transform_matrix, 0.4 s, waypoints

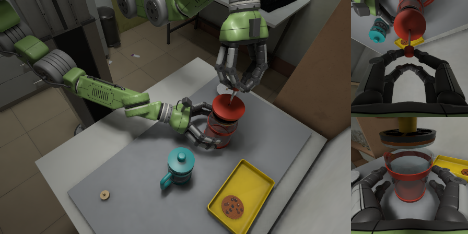R 686 84 70, 78 58 -24, 59 -80 0, 95, tips 18 -56 147, 18 55 147, -18 55 147, -18 -55 147. L 709 86 274, 45 -28 -85, 53 85 0, 15, tips 19 14 145, 18 -17 145, -18 -4 146, -18 4 146. Base. Camera 825 -265 600, -39 44 -81, 71 70 4
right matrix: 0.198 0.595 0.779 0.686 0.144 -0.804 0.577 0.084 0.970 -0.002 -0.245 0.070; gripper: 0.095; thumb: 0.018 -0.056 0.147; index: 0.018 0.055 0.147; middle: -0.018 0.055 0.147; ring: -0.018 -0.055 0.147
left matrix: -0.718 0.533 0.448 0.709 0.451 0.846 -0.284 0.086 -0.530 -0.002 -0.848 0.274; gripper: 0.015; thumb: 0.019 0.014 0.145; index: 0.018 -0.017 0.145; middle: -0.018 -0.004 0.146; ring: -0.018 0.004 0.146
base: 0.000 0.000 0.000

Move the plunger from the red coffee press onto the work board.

right matrix: 0.197 0.595 0.779 0.651 0.144 -0.803 0.578 0.057 0.970 -0.002 -0.244 0.075; gripper: 0.096; index: 0.018 0.056 0.147; middle: -0.018 0.056 0.147; ring: -0.018 -0.056 0.147
left matrix: -0.718 0.533 0.448 0.708 0.452 0.846 -0.283 0.085 -0.530 -0.001 -0.848 0.275; gripper: 0.000; thumb: 0.019 -0.017 0.127; index: 0.019 0.028 0.114; middle: -0.018 0.039 0.109; ring: -0.018 -0.038 0.109
